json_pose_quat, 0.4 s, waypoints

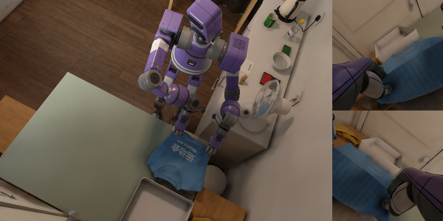R 443 58 937, 14 -3 -99, 98 -15 14, 2, tips 17 42 122, 20 61 125, 4 58 127, -13 54 122. L 475 254 937, 15 -2 -99, -98 16 -15, 3, tips 16 -53 121, 21 -71 125, 5 -71 125, -12 -68 121. Base. Camera 1031 -108 2426, -42 3 -91, -28 95 16
{"right": {"position": [0.443, 0.058, 0.937], "rotation": [0.056, 0.758, 0.649, 0.045], "gripper": 0.002, "thumb": [0.017, 0.042, 0.122], "index": [0.020, 0.061, 0.125], "middle": [0.004, 0.058, 0.127], "ring": [-0.013, 0.054, 0.122]}, "left": {"position": [0.475, 0.254, 0.937], "rotation": [0.048, -0.647, 0.759, -0.057], "gripper": 0.003, "thumb": [0.016, -0.053, 0.121], "index": [0.021, -0.071, 0.125], "middle": [0.005, -0.071, 0.125], "ring": [-0.012, -0.068, 0.121]}, "base": [0.000, 0.000, 0.000]}

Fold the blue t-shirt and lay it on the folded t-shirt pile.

{"right": {"position": [0.449, 0.058, 0.953], "rotation": [0.065, 0.757, 0.648, 0.057], "gripper": 0.000, "thumb": [0.019, 0.069, 0.108], "index": [0.020, 0.041, 0.117], "middle": [0.005, 0.045, 0.120], "ring": [-0.013, 0.053, 0.122]}, "left": {"position": [0.481, 0.253, 0.952], "rotation": [0.056, -0.646, 0.758, -0.068], "gripper": 0.000, "thumb": [0.020, -0.076, 0.106], "index": [0.021, -0.054, 0.121], "middle": [0.005, -0.062, 0.122], "ring": [-0.013, -0.069, 0.121]}}
